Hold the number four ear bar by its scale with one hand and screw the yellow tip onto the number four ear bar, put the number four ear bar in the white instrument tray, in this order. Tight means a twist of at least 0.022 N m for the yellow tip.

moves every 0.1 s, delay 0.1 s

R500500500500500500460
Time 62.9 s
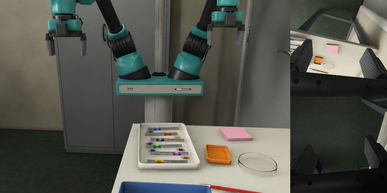C517 R437530464501600500600499500094 L573522484500600501600500499094

R505502498500503499460
R513506496500506498460
R525513492501512495460
R538519488502520492466
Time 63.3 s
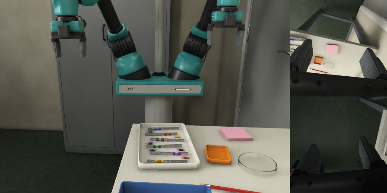C517 R443532462505600500599495490065 L573522484500600501600500499094

R548524484503525491500
R554526483504527490500
R556527483505528490500
R557527482506529490500
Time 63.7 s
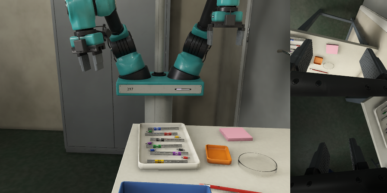C517 R465544455519598502586484451040 L573522484500600501600500499094

R556527482507529490500
R555527482508529490500
R556527482510529490500
R556527482511528490500
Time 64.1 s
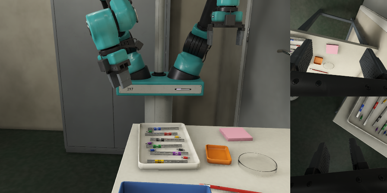C517 R490555447534594503553483417040 L573522484500600501600500499094

R554527483511527491500
R553527483512527491500
R546527485511523492500
R534527489509517494500
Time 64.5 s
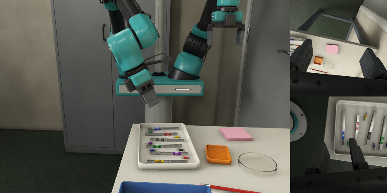C517 R512567440547588504516495401040 L573522484500600501600500499094

R520523493505510497500
R509518496502505498500
R503509499
R500504500
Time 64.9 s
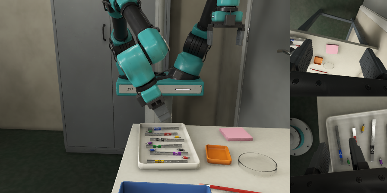C517 R518575438550587503506500400040 L573522484500600501600500499094

hold
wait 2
R500500500500500500474
R501501500
R501502500
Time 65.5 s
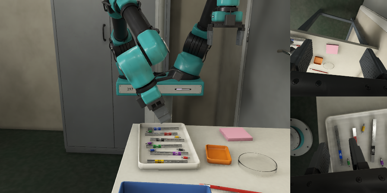C517 R518575438550586503506500400038 L573522484500600501600500499094

R502503501
R503504501
R504505501
R503505501
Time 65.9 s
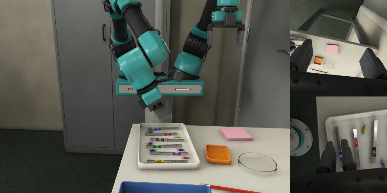C517 R519577439550586503506500400014 L573522484500600501600500499094

R503504501
R503504501
R503505501
R503505501
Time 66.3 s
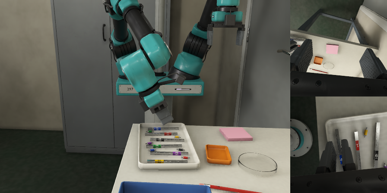C517 R520578439550586503506500400014 L573522484500600501600500499094

R503505500
R503505500
R502505500
R501504500
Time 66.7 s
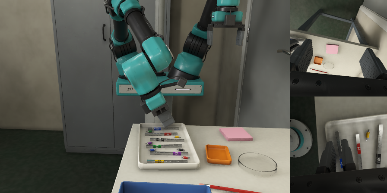C517 R522581439550586503506500400014 L573522484500600501600500499094

R500505500
R500505500
R500506500
R500505500
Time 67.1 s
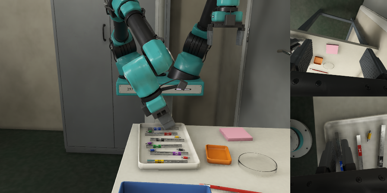C517 R522583439550586503506500400014 L573522484500600501600500499094

R500505500
hold
R500500500
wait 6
R500500500500500500486
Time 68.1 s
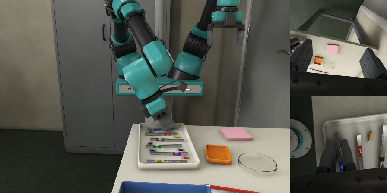C517 R522584439550587503506500400014 L573522484500600501600500499094

hold
hold
hold
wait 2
R500496500 L495505494500504501460
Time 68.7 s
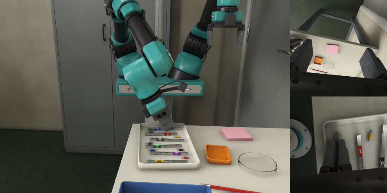C517 R522584439550587503506500400006 L573522484500600501600500499094

R500491500 L489511486500510502460
R500482500 L481519476500517504460
R499472501501500498500 L474526467499524505460
R497464502504501493500 L468531461498528506464
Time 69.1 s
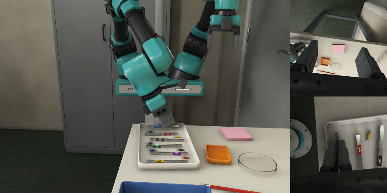C517 R522578439550586503506500400006 L567528477495600501598505480067

R496464505508502486500 L466532459497530507500
R494467508511503478500 L465534457496531507500
R492470509512505471500 L465535456495531507500
R490472509510507467500 L465534457494531507500
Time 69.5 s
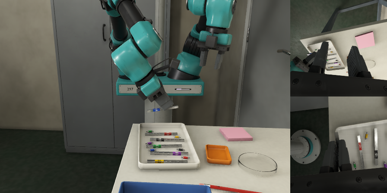C517 R520563442570571510504511401006 L552543459486599501579512439035

R489473508507510465500 L465534457493531508500
R489473506503514465500 L466533457492531508500
R488473505500518466500 L466534457492530507500
R488474504497521469500 L466534458491529507500
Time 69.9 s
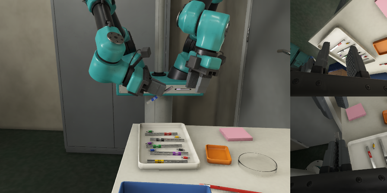C517 R515551445596528499494519402006 L537557440475597501541511409035

R487475503496524472500 L469533462490526506500
R486477502495526475500 L476533471492521505500
R486480502494525480500 L483530480494514504500
R489486501495519486500 L492522489497507502500
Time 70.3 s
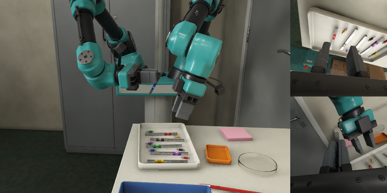C517 R510541446593489464466520408006 L525572426467594500506502400035

R492491501497513491500 L498514496
R496496500499507496500 L500507499499500500500
R499499500 L500503500
hold
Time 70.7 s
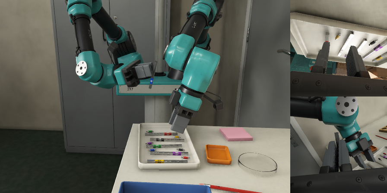C517 R507538447584478450454521414006 L524578424466594500502500400035

hold
hold
L500500500500500500477
hold
L499502501
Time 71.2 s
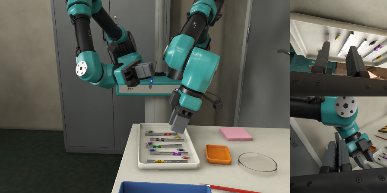C517 R507538447584478450454521414006 L524578424466594499502500400026

L498503501
L497504501
L497504501
L497504502500499500500
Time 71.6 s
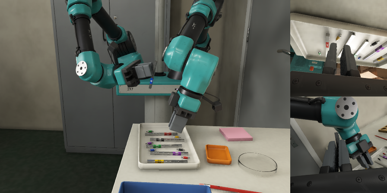C517 R507538447584478450454521414006 L523579424466594499502500400012

L497504502
L497504501
L497505501
L498505501
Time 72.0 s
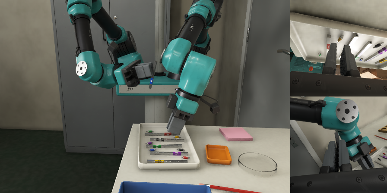C517 R507538447584478450454521414006 L521581425466594499503500400012

L499505500
L500505500
L500506500
L500506500
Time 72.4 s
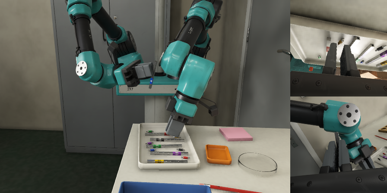C517 R507538447584478450454521414006 L521583425466594499503500400012

L500505500
hold
L500500500
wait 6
L500500500500500500488
hold
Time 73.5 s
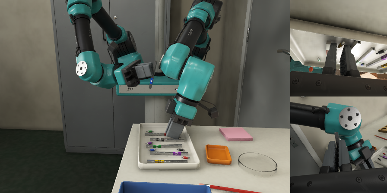C517 R507538447584478450454521414006 L521584425466594499503500400012

hold
hold
hold
hold
L500496500
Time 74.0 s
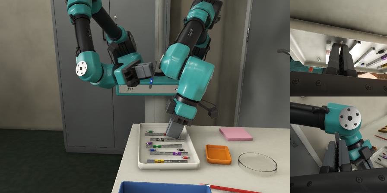C517 R507538447584478450454521414006 L521584425466594499503500400005

L500491500
L499480501501500502500
L499471503503500505500
L497464507507501513500
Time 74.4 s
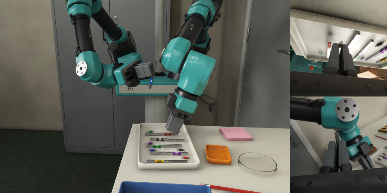C517 R507538447584478450454521414006 L521576426463593500503502400005

L495461511511501521500
L493460513512499529500
L492460515512498535500
L492459515509495538500
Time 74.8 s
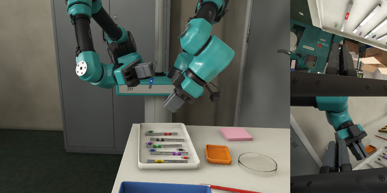C517 R507538447584478450454521414006 L518561430435575512501516401005

L493458513507492538500
L494459512504488536500
L496460511501484535500
L497460509499480533500
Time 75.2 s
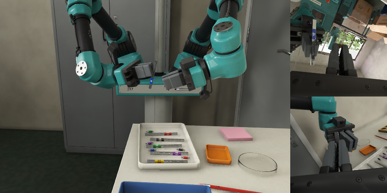C517 R507538447584478450454521414006 L515541436403524501506525403005

L498460509498476531500
L499463508498474526500
L500466508498472522500
L500472506498473518500
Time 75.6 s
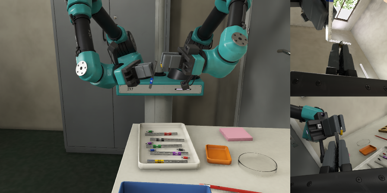C517 R507538447584478450454521414006 L514525440408485463532529410005

L500478505498475514500
L497489503499482510500
L495500502499490505500
L494506501500495502500
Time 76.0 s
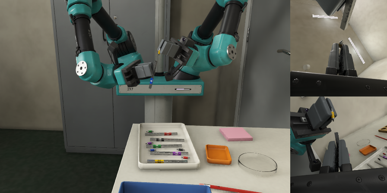C517 R507538447584478450454521414006 L513520441425472441550534420005

L495506500
hold
hold
hold
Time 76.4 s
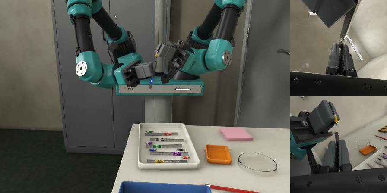C517 R507538447584478450454521414006 L511521441426471439551534421005

hold
L500501501
L500502501
L500503502
L500504502
L500505502
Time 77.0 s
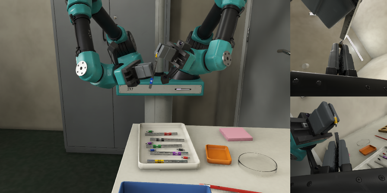C517 R507538447584478450454521414006 L511522442426472439551534421005

L500504502
L500503501
L500503501
hold
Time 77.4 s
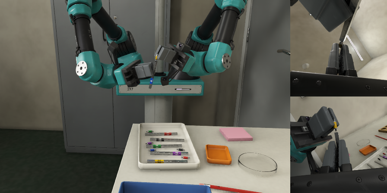C517 R507538447584478450454521414006 L511524443426472439551534421005

L500502501
L499502500
L499502500
L500500500
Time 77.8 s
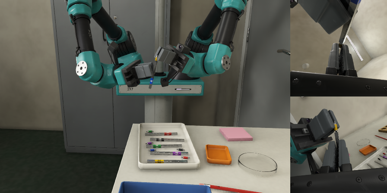C517 R507538447584479450453521414006 L511524443426471439551534421005

hold
hold
hold
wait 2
L500501500500502500500
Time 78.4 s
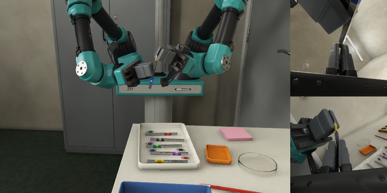C517 R507538447584479450454521414006 L511524443426471439551534421005

L500501500499505501500
L500501500498510502500
L500501500498514504500
L500501499498516505500
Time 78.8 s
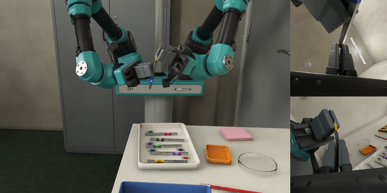C517 R507538447584479449453521414006 L511524443419467451539534414005

L500501500497517505500
L500501500497517505500
L500502499497517505500
L500501499497517505500
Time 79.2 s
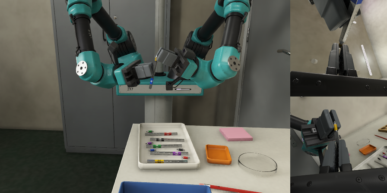C517 R507538446584479449453521414006 L511525443413459474512533406005

L500501500497517506500
L500501500497517506500
L500501499497517505500
L500501499497513504500
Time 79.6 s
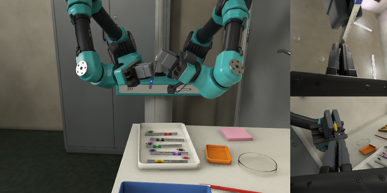C517 R507538447584479449453521414006 L511525442413451499485528405005

L500501500498509503500
L500501500499505501500
L500501500500502500510
L501501500500500500500
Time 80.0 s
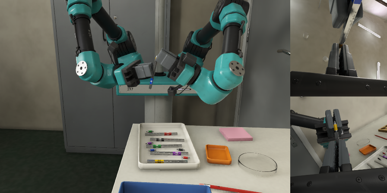C517 R507538447584479450454521414006 L511525442415448507476526407006

hold
L500500500
L499500500499500499500
L499499500498501495500
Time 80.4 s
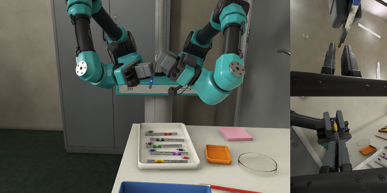C517 R507538447584478450454521414006 L511525442414449507476526406015

L499498500497503489500
L499498500495506479500
L498498500493508471500
L498499500492509467500
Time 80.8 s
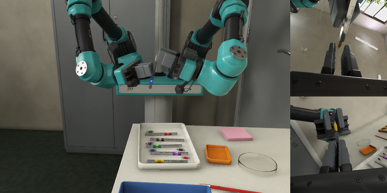C517 R507538447584478450454521414006 L511525442405476518476526406015

L497500501491509464500
L497501501491510463500
L497501501491510464500
L497503501491510463500
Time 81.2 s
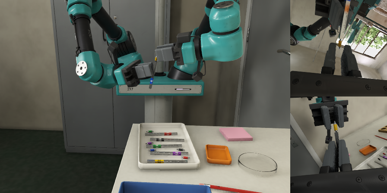C517 R507538447584478450454521414006 L510525443410531532476526407015

L498503501491510463500
L498504502491510463500
L498505502490510463500
L499506502491510465500
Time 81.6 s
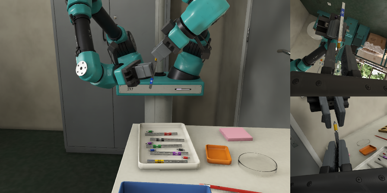C517 R507538447584478450454521414006 L510527443445576535477526406015

L499506502492509468500
L499505502494507475500
L499503502496505483500
L500503501
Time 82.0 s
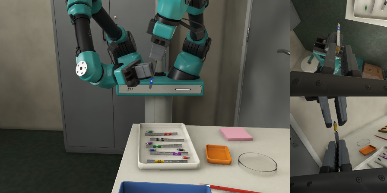C517 R507538447584478450454521414006 L510528443481593531477526406015

L500501501500501497500
hold
L499501501500500500500
hold
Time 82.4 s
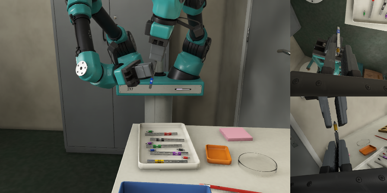C517 R507538447584478450454521414006 L510529444484594530476526406015

L500500500
hold
L500501501
L500501502500500500492
hold
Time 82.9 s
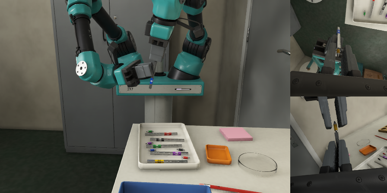C517 R507538447584478450454521414006 L510529444484594530477526406015

hold
hold
L500501500500503501500
L500501500497519506497
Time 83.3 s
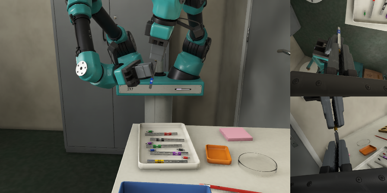C517 R507538447584478450454521414006 L510529444484594531475526407006

L500500500494536512500
L500500500492544514500
L500500500492546514508
L500500500492545514500
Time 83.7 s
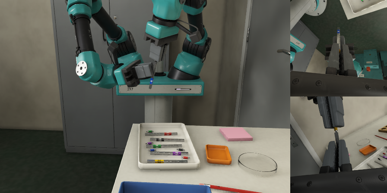C517 R507538447584479450454521414006 L510529444484594531423507437005

L500500500492546515500
L500500500492545515500
L500500500492543514510
L500500500495526508507
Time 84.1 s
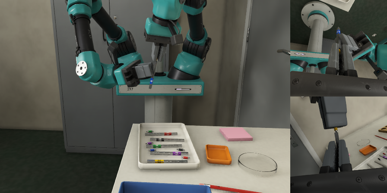C517 R507538447584478450454521414006 L510529444483594530402483500014

L500500500499506502500
L500501500504480494500
L500500500507460487500
L500500500508452484500
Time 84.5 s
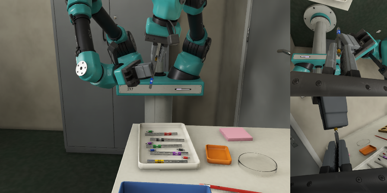C517 R507538447584478450454521414006 L510529444484594531403491477013

L500500500509451484500
L500500500509450485500
L500500500508450485500
L500500500508450484500
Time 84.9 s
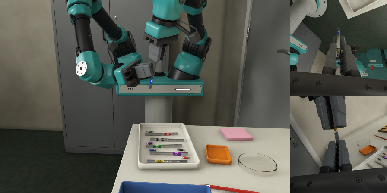C517 R507538447584478450454521414006 L510529444483594530438514423013

L500500500509451484500
L500500500509450484500
L500500500509450484500
L500500500509450485500
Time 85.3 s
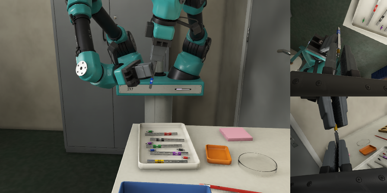C517 R507538447584478450454521414006 L510529444484594530521533408013

L500500500509450485500
L500500500509450484500
L500500500509450484500
L500500500508451484500
